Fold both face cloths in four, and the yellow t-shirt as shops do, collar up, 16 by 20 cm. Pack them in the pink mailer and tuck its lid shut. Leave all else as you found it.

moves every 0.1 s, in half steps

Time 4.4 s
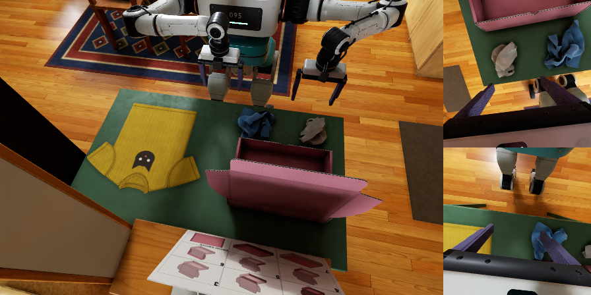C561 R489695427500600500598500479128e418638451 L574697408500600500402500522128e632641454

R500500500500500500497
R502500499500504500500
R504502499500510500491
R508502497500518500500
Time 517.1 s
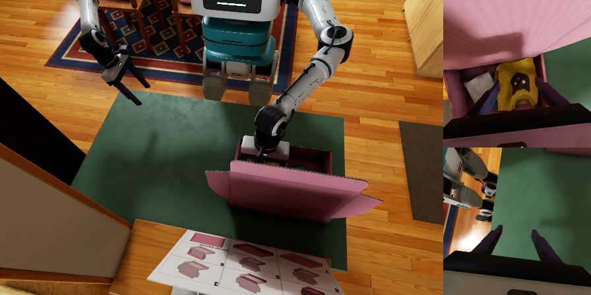C561 R408700423537593492476502403081e368630502 L519698330497599484402500521098e570625398

L484528525504500489460
L481538531504498486460
L482544529503498485460
L488546527504498486460
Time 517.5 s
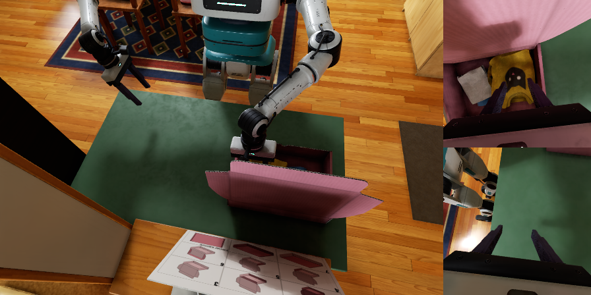C561 R408700423537593492476502403081e368630502 L515707337508599488403510520058e563628398

L492550522506498488460
L494552515504500489460
L496552508502500493460
L498546501e487520506
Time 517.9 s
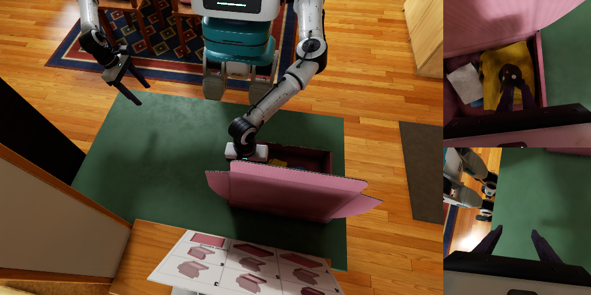C561 R408700423537593492476502403081e368630502 L514718339514599491403516520018e556634398

L499534498e494512505
L498522501
L500512500
L500504500500500500497
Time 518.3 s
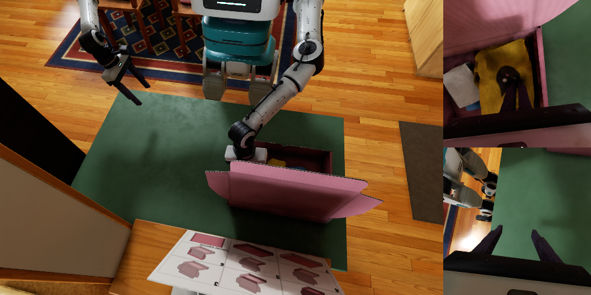C561 R408700423537593492476502403081e368630501 L514722339514599490403516520003e555636398

hold
L500504500500500500505
hold
hold
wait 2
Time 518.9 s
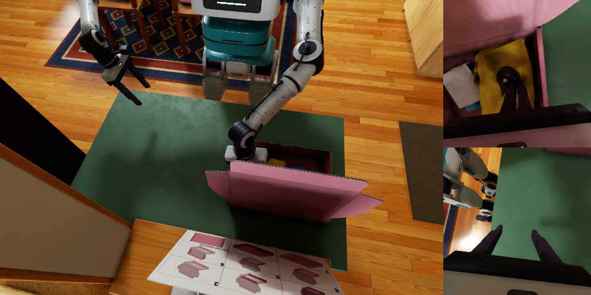C561 R408700423537593492476502403081e368630501 L514722339514599490403516520006e555636398

L501504502
hold
L500506500
hold
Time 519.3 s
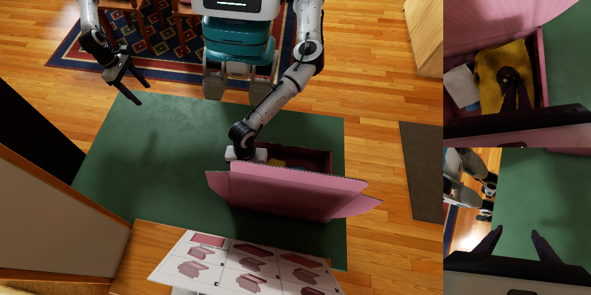C561 R408700423537593492476502403081e368630501 L514722339514599490403516520006e555637398

hold
hold
hold
L501506502500500500509
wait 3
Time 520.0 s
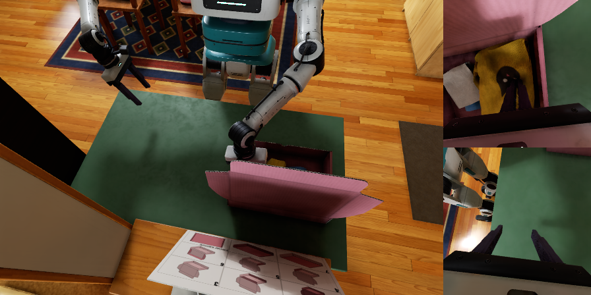C561 R408700423537593492476502403081e368630501 L514722339514599490403516520007e555637398

hold
L498506501
L500506500501502502510
L506506501
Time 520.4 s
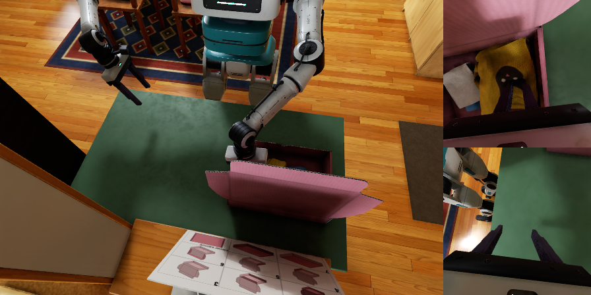C561 R408700423537593492476502403081e368630501 L514722339513599490403515520024e555637398

L508506501500500500510
L512506498
L510506500502500499510
L512506498
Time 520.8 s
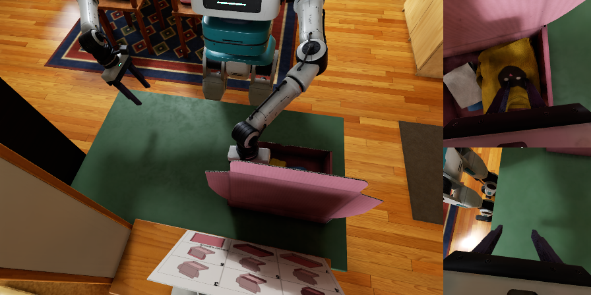C561 R408700423537593492476502403081e368630501 L516722339513599490403515520043e557636398

L510508500500500500509
L513506500
L512508498502500499510
L513508497
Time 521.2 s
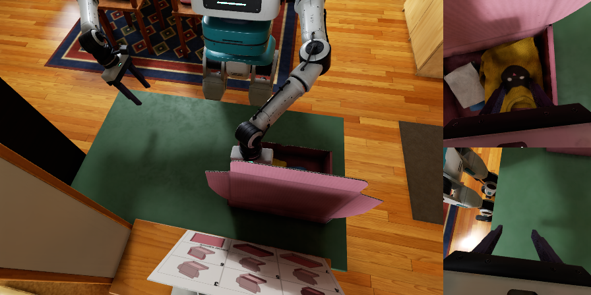C561 R408700423537593492476502403081e368630501 L518722338513599490403515520062e559636398

L511508501502500499509
L514508499
L512508498499500498510
L514508499
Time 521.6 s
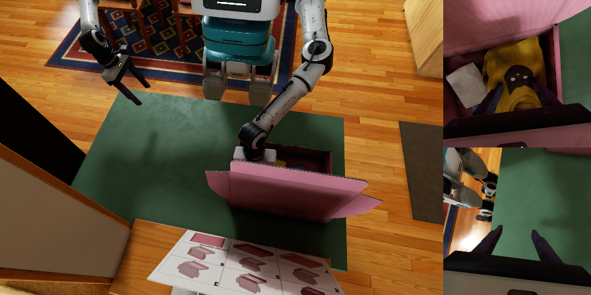C561 R408700423537593492476502403081e368630501 L521721338512599490403514520081e561636398

L513508500500500497509
L514508499
L513508500
L516506498
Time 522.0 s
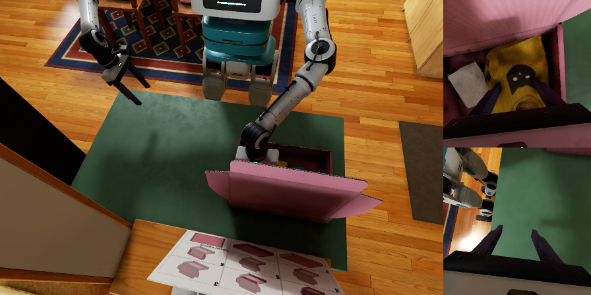C561 R408700423537593492476502403081e368630502 L522721338512599490403514520090e563636398

L516506498
L510508500
hold
hold
hold
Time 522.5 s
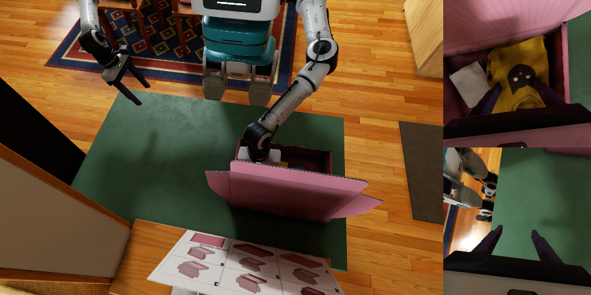C561 R408700423537593492476502403081e368630501 L523721337512599490403514520090e564636398

L503494500500500497500
L506482501
L504464499
L503446498497500500507
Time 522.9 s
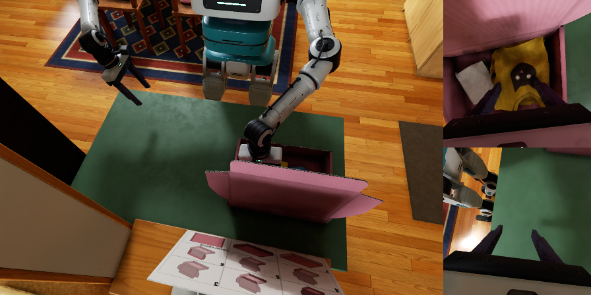C561 R408700423537593492476502403081e368630501 L524716337513599490403514520090e565633398

L500438490495502507500
L499440483494502512513
L498442478496502514500
L495444478494502512515e521474504
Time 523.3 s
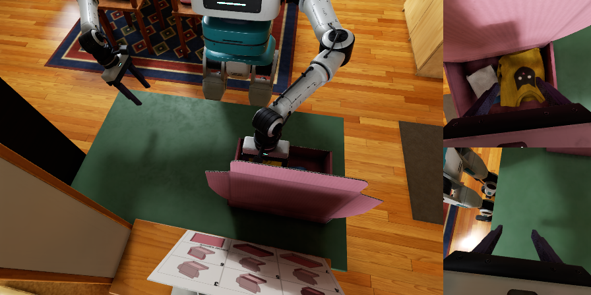C561 R408700423537593492476502403081e368630501 L524702334504599486402507521108e571628398

L495446478496502511500e514472504
L496454482496500508500
L497466487498500507500
L499478493
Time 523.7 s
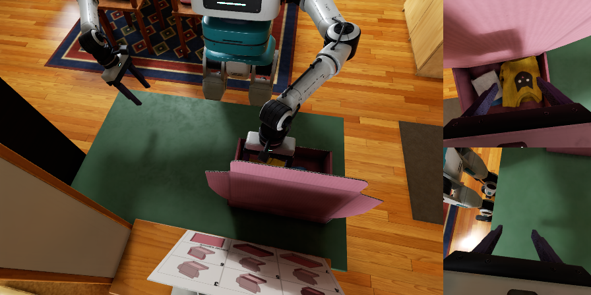C561 R408700423537593492476502403081e368630501 L523693330498599483402502521108e573623398

L499488496
L497498500500500500503
hold
hold
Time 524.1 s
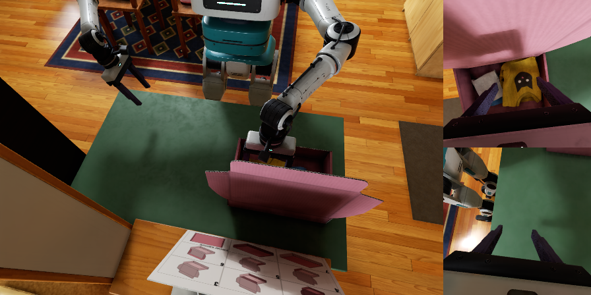C561 R408700423537593492476502403081e368630501 L523693330498599483402502521108e573623398

hold
L500500500
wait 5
L498498501
hold
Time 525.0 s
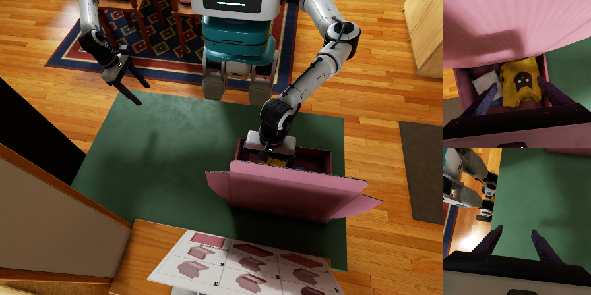C561 R408700423537593492476502403081e368630501 L523692330498599483402502521111e573623398

hold
hold
R506492495498502501497 L504492502499506498497
R515482490497502502500 L511480504499512496500
R528468483495502504500 L521466507499518493500
